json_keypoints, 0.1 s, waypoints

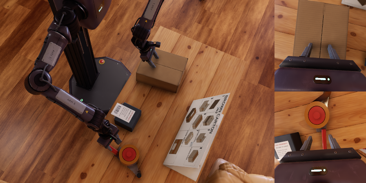R 405 -547 118, 25 -4 -97, -21 -98 -1, 57. L 430 -11 119, 49 3 -87, 6 -100 0, 55. Base. Camera 665 -877 1624, -16 39 -91, 93 38 0
{"right": {"points": [374.6, -541.9, 234.1, 412.8, -509.3, 118.5, 396.8, -585.0, 117.7]}, "left": {"points": [371.9, -14.7, 224.3, 432.3, -48.5, 119.4, 428.2, 26.1, 119.5]}, "base": [0.0, 0.0, 0.000]}

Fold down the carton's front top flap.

{"right": {"points": [368.9, -557.6, 227.0, 408.0, -525.5, 111.0, 390.7, -604.0, 111.3]}, "left": {"points": [370.4, -18.3, 217.5, 429.9, -51.4, 111.8, 425.0, 23.4, 112.1]}, "base": [0.2, -0.2, 0.000]}
